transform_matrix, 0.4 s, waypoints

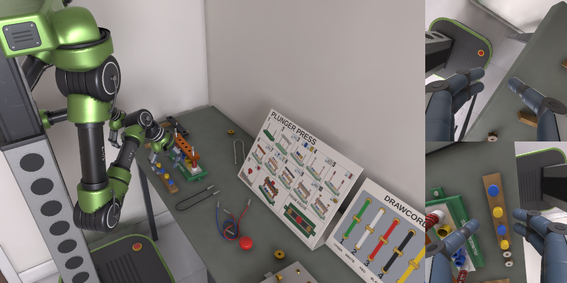R 293 -76 860, 0 0 -100, -99 10 0, 47, tips 0 -33 145, 12 31 146, -12 31 147. L 217 249 810, 0 0 -100, 91 41 0, 33, tips 0 26 146, 12 -25 146, -12 -25 146. Base. Camera -43 -1072 1679, 39 72 -57, 87 -50 -4
right matrix: -0.102 -0.995 0.000 0.293 -0.995 0.102 0.003 -0.076 -0.003 0.000 -1.000 0.860; gripper: 0.047; thumb: 0.000 -0.033 0.145; index: 0.012 0.031 0.146; middle: -0.012 0.031 0.147
left matrix: -0.406 0.914 0.000 0.217 0.914 0.406 0.003 0.249 0.002 0.001 -1.000 0.810; gripper: 0.033; thumb: 0.000 0.026 0.146; index: 0.012 -0.025 0.146; middle: -0.012 -0.025 0.146
base: 0.000 0.000 0.000

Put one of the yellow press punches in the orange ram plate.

right matrix: -0.102 -0.995 0.000 0.291 -0.995 0.102 0.003 -0.076 -0.003 0.000 -1.000 0.834; gripper: 0.035; thumb: 0.000 -0.028 0.145; index: 0.012 0.026 0.146; middle: -0.012 0.026 0.147
left matrix: -0.406 0.914 0.000 0.218 0.914 0.406 0.002 0.249 0.002 0.001 -1.000 0.810
